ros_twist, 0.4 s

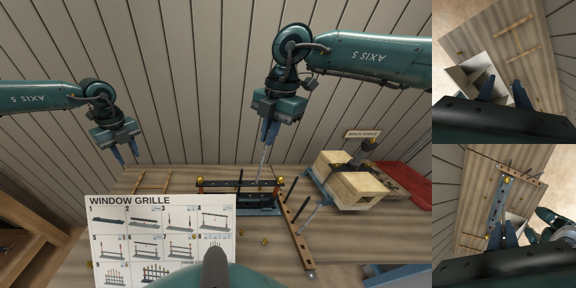R 434 -141 397, 0 0 -100, -83 -56 0, 9. L 471 286 300, 0 0 -100, 78 -63 0, 38. Base. Camera 116 0 620, 80 0 -60, 0 -100 0

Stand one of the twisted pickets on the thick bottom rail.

right_twist: {linear: {x: 0.041, y: 0.000, z: -0.030}, angular: {x: 0.00, y: 0.00, z: 0.02}}
right_gripper: {position: 0.000}
left_twist: {linear: {x: 0.000, y: 0.000, z: 0.000}, angular: {x: 0.00, y: 0.00, z: 0.00}}
left_gripper: {position: 0.038}
cmd_vel: {linear: {x: 0.000, y: 0.000}, angular: {z: 0.000}}
